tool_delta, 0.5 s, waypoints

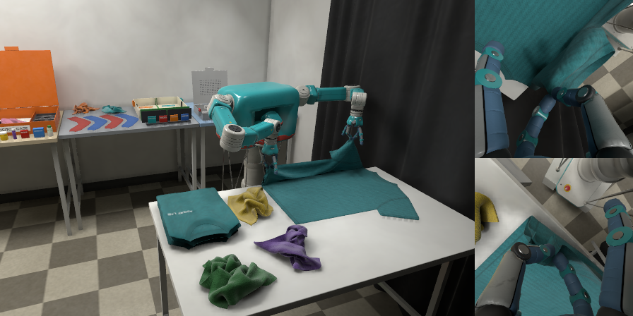R 180 716 1609, 0 100 1, 92 0 38, 0, tips 0 -7 121, 75 0 122, 0 6 121, -75 0 122. L 634 608 1768, 0 100 0, -93 0 -37, 0, tips 0 6 121, 75 0 122, 0 -6 120, -76 0 122. Base. Camera 1615, 1 39 92, 100 -3 0

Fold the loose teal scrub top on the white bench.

R514494500500500501499t500519486i500500500m500472477r500500500 L494507499500500502500t500482487i500500500m500526478r501500501 B512500504
